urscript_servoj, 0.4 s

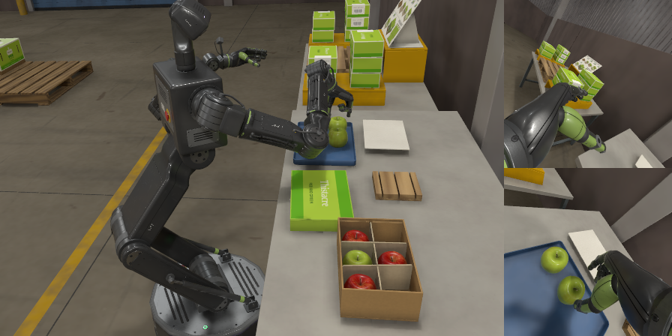R joints 64 18 -49 95 33 -100 50, 563 -71 972, -2 0 -100, 100 0 -2, 47, tips 15 4 125, 15 90 126, 6 43 74, -10 40 66, -22 39 60. L joints -17 43 40 131 49 -41 83, 450 401 1088, 79 -57 -22, -61 -77 -18, 96, tips 15 12 123, 21 -106 124, 4 -106 125, -13 -107 122, -28 -104 102. Torso joints 392. Base. Camera -310 -1457 1693, 30 81 -50, 93 -37 -5
servoj([1.1115, 0.3162, -0.8612, 1.6665, 0.5715, -1.7427, 0.8675]) # right
rq_move(130) # right
set_thumb([0.015, 0.004, 0.125]) # right
set_index([0.015, 0.090, 0.126]) # right
set_middle([0.006, 0.043, 0.074]) # right
set_ring([-0.010, 0.040, 0.066]) # right
set_little([-0.022, 0.039, 0.060]) # right
servoj([-0.3043, 0.7574, 0.6921, 2.2839, 0.8527, -0.7153, 1.4443]) # left
rq_move(0) # left
set_thumb([0.015, 0.012, 0.123]) # left
set_index([0.021, -0.106, 0.124]) # left
set_middle([0.004, -0.106, 0.125]) # left
set_ring([-0.013, -0.107, 0.122]) # left
set_little([-0.028, -0.104, 0.102]) # left
set_torso([0.392])
set_base([0.000, 0.000, 0.0000])

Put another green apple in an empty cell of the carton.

servoj([1.0650, 0.3256, -0.8766, 1.6717, 0.5402, -1.6983, 0.8779]) # right
rq_move(129) # right
set_little([-0.021, 0.039, 0.060]) # right
servoj([-0.3048, 0.7574, 0.6922, 2.2827, 0.8542, -0.7139, 1.4433]) # left
set_base([0.000, 0.000, 0.0004])
